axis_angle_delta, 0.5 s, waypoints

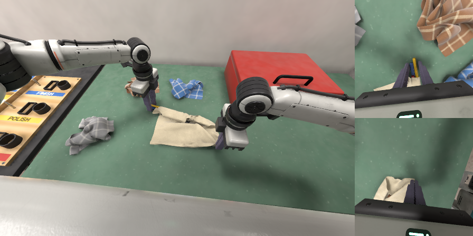R 347 -132 824, 0 0 -100, -100 2 0, 2. L 525 170 816, 0 0 -100, 97 -25 0, 32. Base. Head 6 54. Camera 142 7 1268, 58 6 -81, 10 -99 0

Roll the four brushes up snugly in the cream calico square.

right gripper: 0.0
left position: 0.0 0.0 0.0; gripper: 1.6
base: 0.0 0.0 0.0
